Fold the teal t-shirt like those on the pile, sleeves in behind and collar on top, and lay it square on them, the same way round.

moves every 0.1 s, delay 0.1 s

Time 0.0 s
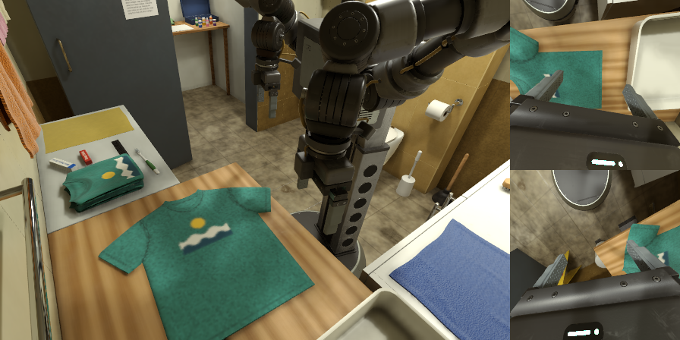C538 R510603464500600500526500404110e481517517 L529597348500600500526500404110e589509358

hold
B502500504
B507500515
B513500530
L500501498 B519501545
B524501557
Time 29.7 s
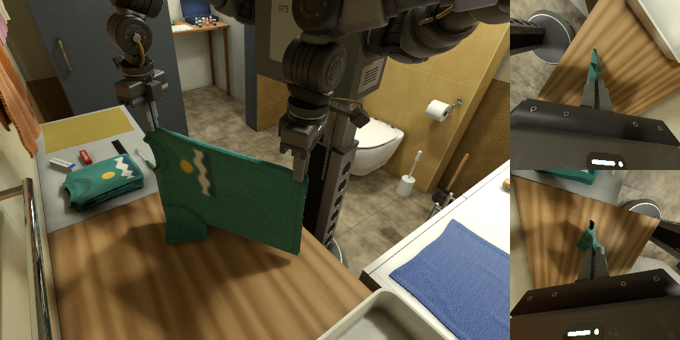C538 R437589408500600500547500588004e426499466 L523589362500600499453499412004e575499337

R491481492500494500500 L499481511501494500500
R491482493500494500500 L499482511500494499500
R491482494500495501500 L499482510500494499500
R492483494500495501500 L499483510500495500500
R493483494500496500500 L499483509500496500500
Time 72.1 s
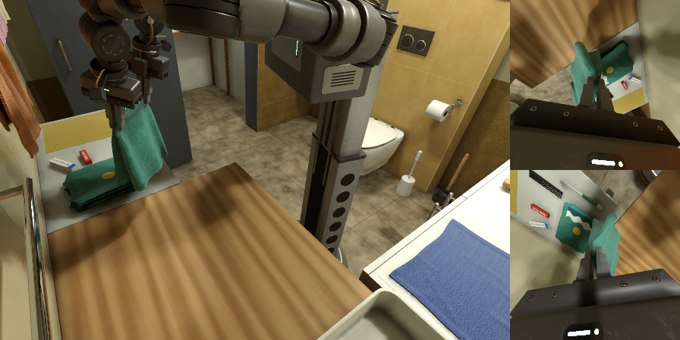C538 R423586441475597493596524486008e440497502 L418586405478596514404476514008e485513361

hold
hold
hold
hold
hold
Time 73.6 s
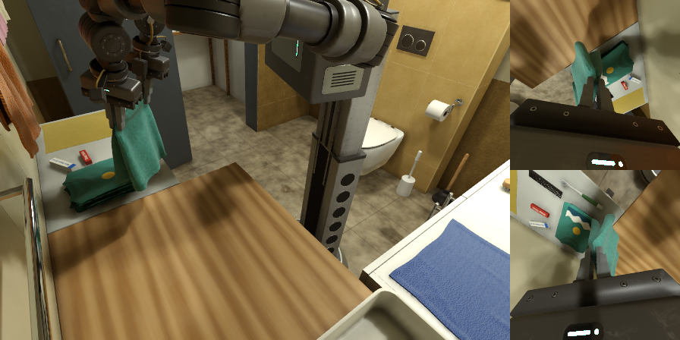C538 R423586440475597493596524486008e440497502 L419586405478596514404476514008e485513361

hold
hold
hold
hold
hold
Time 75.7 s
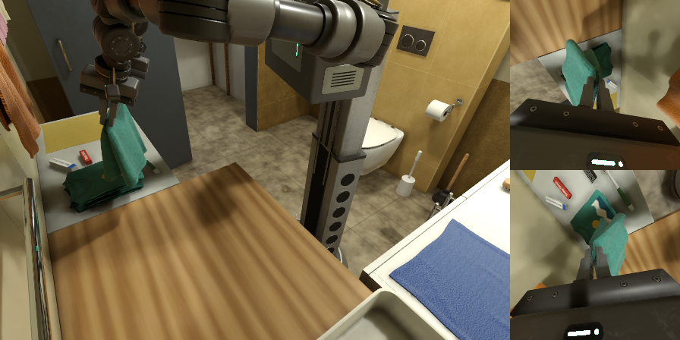C538 R404587446463592484591539514007e435499512 L409587411460592505409461486008e481515366

R472500501498490507500e495503512 L484501503498490507500
R470501500498490508500 L483501503498490507500
R469501499497489508500 L482501503497489508500
R468502499497489508500 L481501503497489508500
R468501498497489508500 L481501502497489508500
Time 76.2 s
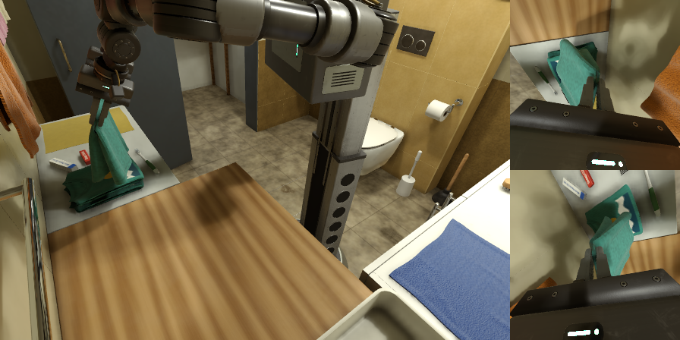C538 R389588446457586474582550528007e433501518 L401588412449586494418450472008e477516372

R469501497497490508500 L480501501497490508500
R470501496496491508500 L481501500496490508500
R472501494496491507500 L482501499496491507500
R474501494496492507500e492520511 L483501499496492507500
R477502494496493506500e493519509 L484501498496493506500
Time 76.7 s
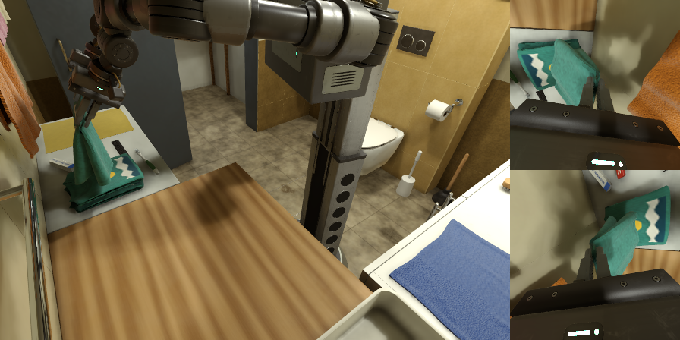C538 R374588444452579462569561538007e429508523 L391588413441579480431439462008e472519382

R479502494496494506500 L486501497497494506500
R481500493496495505500 L487501496497495505500
R484501492497496505500 L489501495497496505500
R485500492497497505500 L489501495497497505500
R486501493497497505500 L489501495497497504500
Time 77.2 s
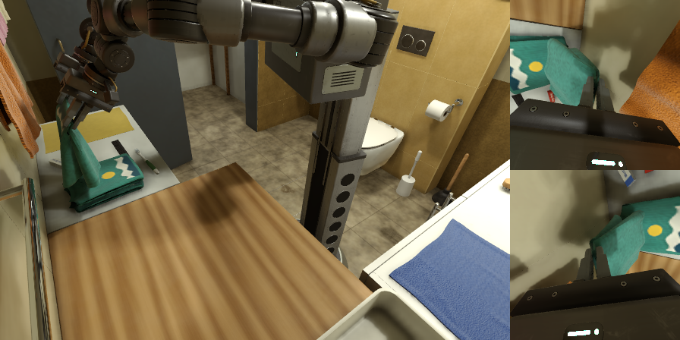C538 R364589441449572453560569540007e427515525 L384589411437572471440431460008e469522389

R486501494497497504500 L489501495497497504500
R486501494497497504500 L490501496497497504500
R487502494497497504500 L490501496497497504500
R488501493497498504500 L490501495497497504500
R489501493497498503500 L491501494497498503500
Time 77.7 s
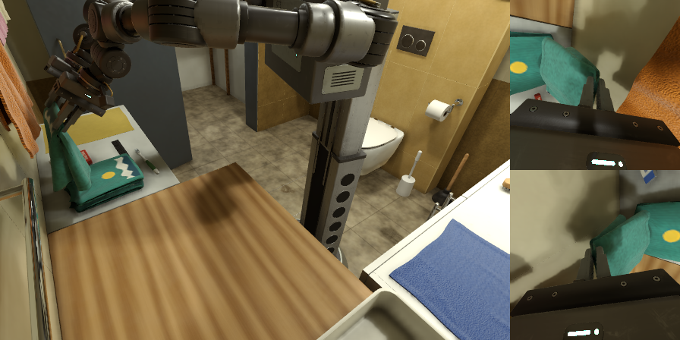C538 R357590438447566447553575540007e426521524 L379590409434566464447425460008e467524393

R490501493498498503500 L492501494498499503500
R490501494498499503500 L492501494498499503500e499501505
R491501494498500503500 L492501494498499503500
hold
hold
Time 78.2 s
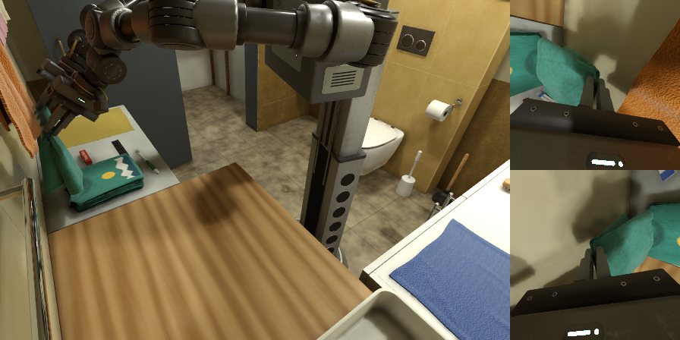C538 R353591434445562444549578538007e425525522 L374591406432562461451422462008e467526397

hold
hold
hold
hold
hold
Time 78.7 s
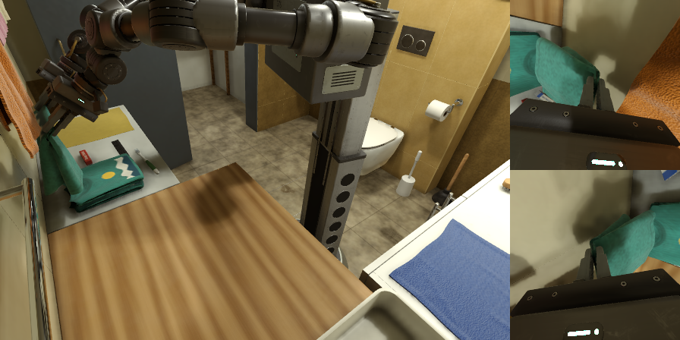C538 R353591434445562444549579538007e425526521 L374590406432561461451421462008e467526397

hold
hold
hold
hold
hold
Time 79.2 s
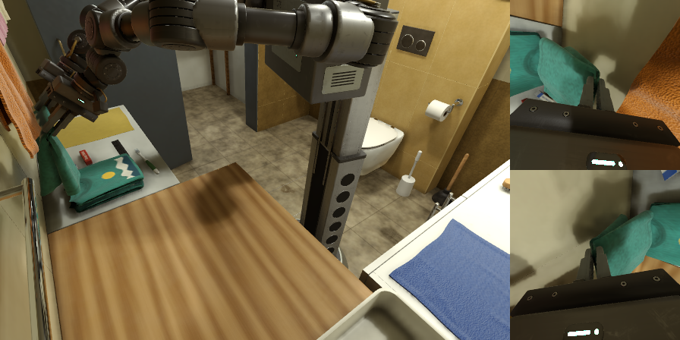C538 R353591434445562444549579538007e425526521 L374590406432561461451421462008e467526397

hold
hold
hold
hold
hold
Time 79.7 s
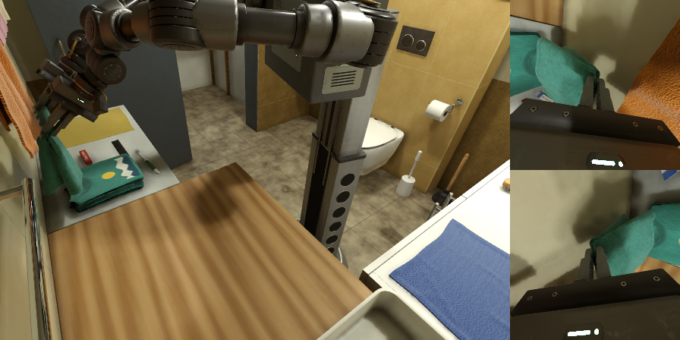C538 R353591434445562444549579538007e425526521 L374591406432561461451421462008e467526397

hold
hold
hold
hold
hold
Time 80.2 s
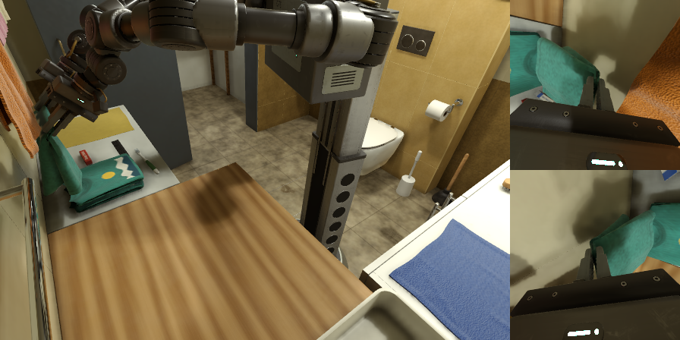C538 R352591434445562444549579538007e425526521 L374591406432561461451421462008e467526397

hold
R496504497498500502500 L496504497499500502500
R492509494497500504500 L493509494497500504500
R490512493497500504500e499522496 L491513492497500504500
R491511493497500504500 L491512493497500504500
R493511495498500503500 L493510494497500503500
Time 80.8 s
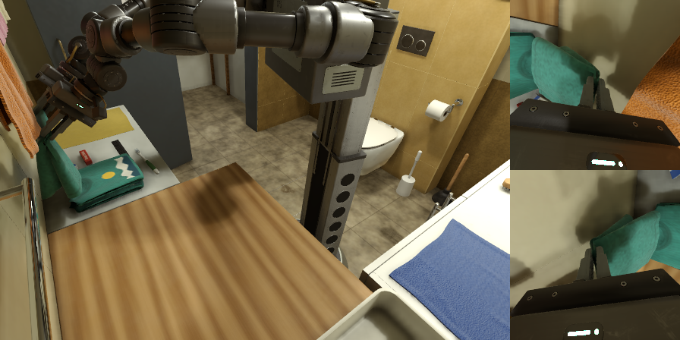C538 R350593433442558442546581536007e425530520 L372593405429558459454419464008e466529397

R495509495498500503500 L494508496498500503500
R496508496 L496509496499500502500
R497509497499500502500 L497509496499500502500
R496509497 L497508497
R497508498499500501500 L497508497
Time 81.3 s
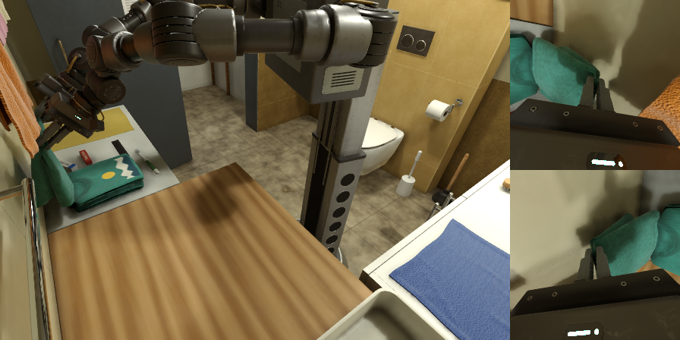C538 R347598430440554441543584533007e426538517 L369598402427554457457416467008e466534398

R498507499 L498507498
R499505499 L500506500
R502503501 L502503502
R505502504 L505502504
R509502508501500499500 L509501507500500499500
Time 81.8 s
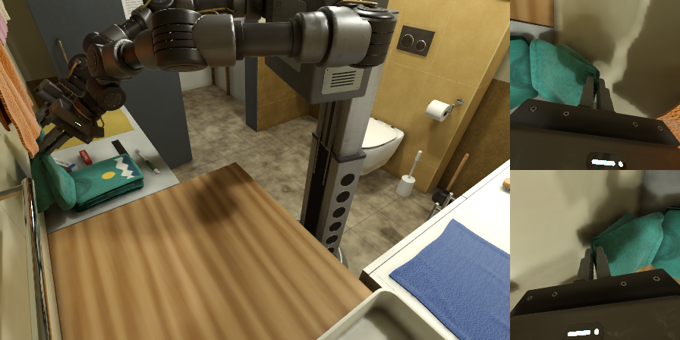C538 R346602430440553440542584533007e426541516 L368602402427553457458416467008e465537399

R512501510 L513502510501500499500
R514501511501500499500 L514501510501500499500
R514502511501500498500 L514501510501499499500
R513502510 L513501510501499498500e501496503
R513502510501500499500 L513502510e500497503
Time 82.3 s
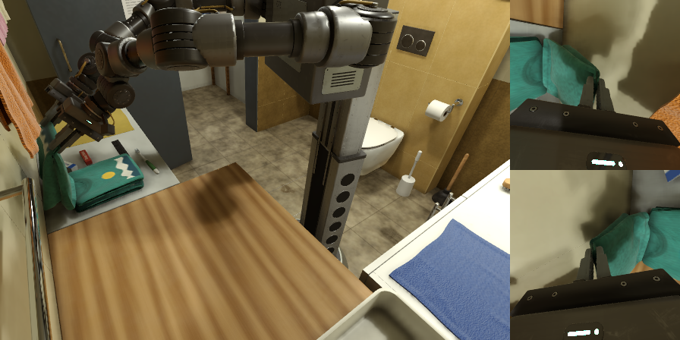C538 R352603434441555441544583534007e424538523 L374603406428555458456417466008e466536397

R513502510501500499500e499492511 L512502509501500499500e499497500
R512503510501500499500 L513503509501500499500
R512503509501500498500 L512503509501500499500
R512505509502500498500 L512505509501500498500
R511506510 L512507509501500498500
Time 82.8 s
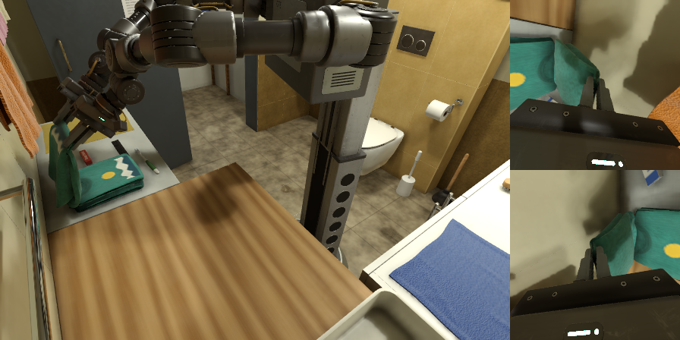C538 R358604439442557442546582535007e424535529 L380604411429557459455418464008e466535397

R511508509501500499500 L512509510502500498500
R512511509502500498500 L512511510502500498500
R511512509502500498500 L511512508
R507509506 L507509505501500499500
R503504502 L503504502
